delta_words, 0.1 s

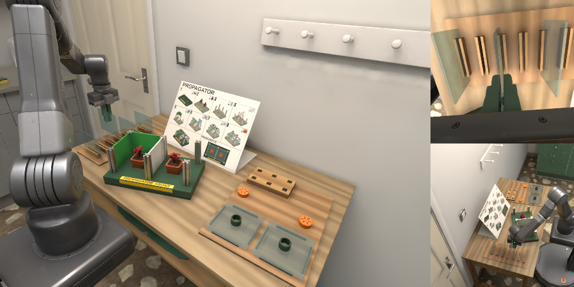R -440 453 973, 0 100 0, 59 0 81, 3. Base. Camera 600, 2 50 87, 100 -4 0

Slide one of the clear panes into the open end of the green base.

R right 6 up 44 near 4 cw 1 close 3 B500500500
